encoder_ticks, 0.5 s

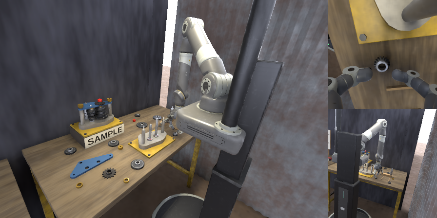R joints 30 44 0 138 -14 -2 -7, 341 -163 40, 0 0 -100, 99 -16 0, 35, tips 0 -30 158, 30 125 157, 0 28 161, -30 124 157. Torso joints 872. Base. Camera -159 665 589, 56 -74 -37, -77 -63 9
2391,2544,2046,3616,1894,2031,1969,35,0,-30,158,30,125,157,0,28,161,-30,124,157,872,0,0,2048

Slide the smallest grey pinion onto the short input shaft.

2378,2562,2037,3609,1902,2015,1976,35,0,-30,158,30,124,157,0,28,160,-30,124,157,872,0,0,2048
